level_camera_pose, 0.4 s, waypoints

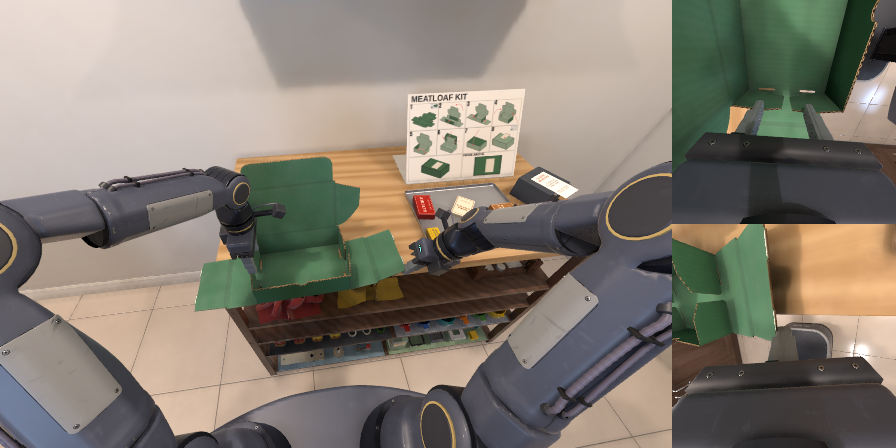R 184 589 387, -48 86 14, 87 47 15, 0. L -206 540 389, 0 100 1, 14 1 -99, 58. Base. Head -8 47. Camera 624, 0 73 68, 100 0 0
R546647347452586514587547515000 L448635347500600501514501401058 B500500500 E500500

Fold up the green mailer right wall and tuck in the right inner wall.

R538634345451586513587547515000 L448637347500600500514500401058
